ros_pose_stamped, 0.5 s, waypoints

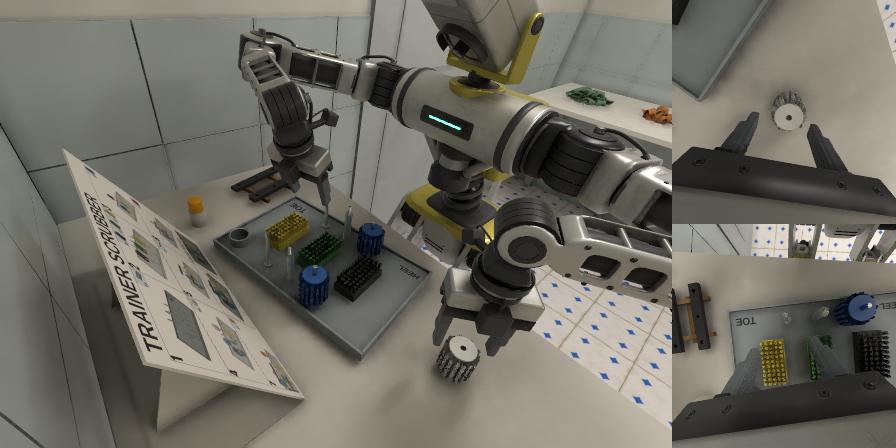R 332 -123 135, -34 -11 -93, -33 94 0, 68. L 316 266 85, 1 0 -100, -68 73 -1, 68. Base. Camera 664 355 511, -51 -60 -61, -79 61 7
right_pose: {position: {x: 0.3316, y: -0.1235, z: 0.1355}, orientation: {x: 0.167, y: -0.969, z: 0.028, w: 0.179}}
right_gripper: {position: 0.0676}
left_pose: {position: {x: 0.3164, y: 0.2656, z: 0.0852}, orientation: {x: -0.366, y: 0.931, z: -0.003, w: 0.003}}
left_gripper: {position: 0.0679}
base: {forward: 0.0000, left: 0.0000, turn_left: 0.000}

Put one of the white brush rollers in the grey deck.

right_pose: {position: {x: 0.4189, y: -0.2499, z: 0.1115}, orientation: {x: 0.095, y: -0.995, z: 0.001, w: 0.000}}
left_pose: {position: {x: 0.3085, y: 0.2667, z: 0.0842}, orientation: {x: -0.366, y: 0.931, z: -0.002, w: 0.000}}
base: {forward: -0.0002, left: 0.0000, turn_left: 0.000}
